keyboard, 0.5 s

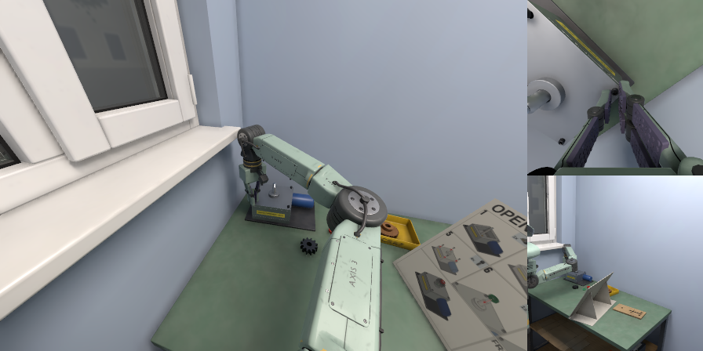R -38 436 555, 0 100 0, -85 0 -53, 10. Base. Camera 537, 0 51 86, 100 0 0

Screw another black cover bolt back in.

> d1 e11 x2
